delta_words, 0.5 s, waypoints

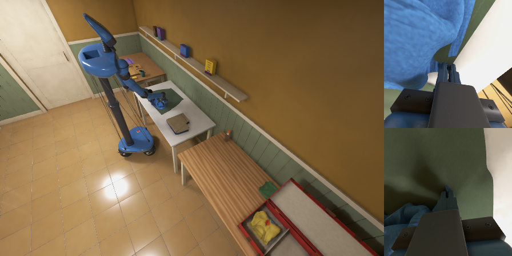R -351 1544 1868, 9 99 6, 63 -1 -78, 4. L -561 1548 1917, 1 100 0, -56 0 -83, 7. Base. Camera 2364, 2 73 68, 100 -3 0

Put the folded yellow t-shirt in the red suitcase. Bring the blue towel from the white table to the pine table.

R down 2 tipaway 0 close 2 L left 1 up 4 tipaway 0 open 1
